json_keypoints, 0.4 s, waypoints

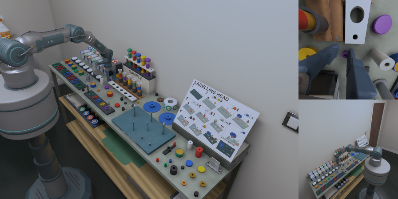R 708 161 873, -1 0 -100, -95 31 0, 28. Base. Camera -215 -1227 1902, 57 56 -60, 71 -70 2
{"arm": {"points": [708.3, 161.7, 993.1, 730.4, 154.1, 873.0, 685.0, 168.9, 873.2]}, "base": [0.0, 0.0, 0.000]}

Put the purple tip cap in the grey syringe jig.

{"arm": {"points": [709.4, 161.7, 995.4, 724.5, 156.3, 875.4, 693.3, 166.5, 875.5]}}
